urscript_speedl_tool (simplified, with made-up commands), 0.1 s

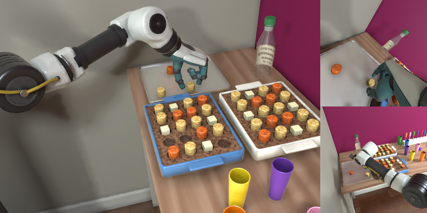R 48 457 685, 0 100 0, 95 0 31, 20, tips 15 23 125, 15 71 126, 6 43 74, -10 40 66, -21 39 59. Base. Camera 487, -5 61 79, 100 8 0

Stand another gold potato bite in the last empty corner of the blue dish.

speedl(in_tool([0.000, 0.000, 0.017, 0.00, 0.00, 0.00]), a=5)
rq_move(218)
set_thumb([0.000, 0.010, -0.005])
set_index([0.000, 0.000, 0.000])
set_middle([0.000, 0.000, 0.000])
set_ring([0.000, 0.000, -0.010])
set_little([0.000, 0.000, 0.000])
set_base([0.000, 0.000, 0.00])
